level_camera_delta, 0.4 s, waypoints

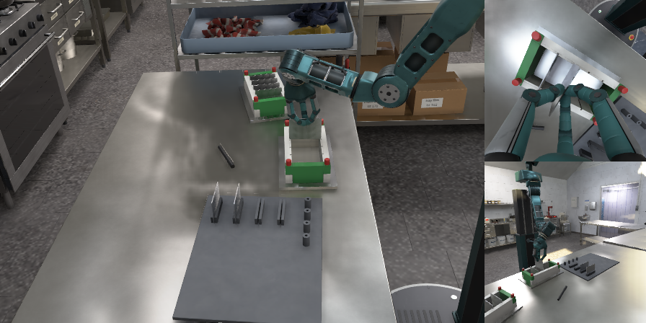R 139 811 1427, 16 98 6, -4 7 -100, 0, tips 0 -10 153, 6 4 150, -6 3 151. Base. Camera 953, -4 55 83, 100 6 0

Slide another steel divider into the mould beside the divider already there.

R500503499t500515491i487493492m515491489 B500500500
